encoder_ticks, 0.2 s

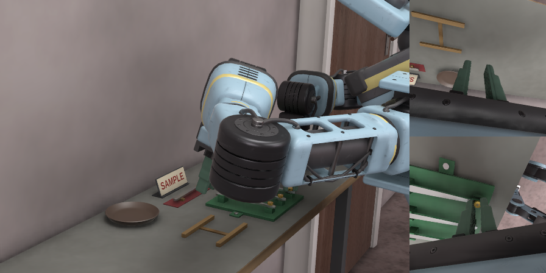R joints 106 24 -82 119 -101 98 156, 395 -55 38, 0 0 -100, -89 -45 0, 11. L joints 125 71 -82 137 -97 92 -115, 418 298 141, 29 4 -96, 0 100 4, 24. Torso joints 352. Base. Camera -168 1343 570, 48 -84 -27, -87 -50 3
3260,2321,1115,3399,900,3166,3824,11,3469,2856,1116,3603,948,3098,736,24,352,0,0,2048

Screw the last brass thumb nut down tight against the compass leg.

3258,2321,1114,3398,898,3165,3823,21,3469,2855,1115,3603,948,3098,736,24,352,0,0,2048
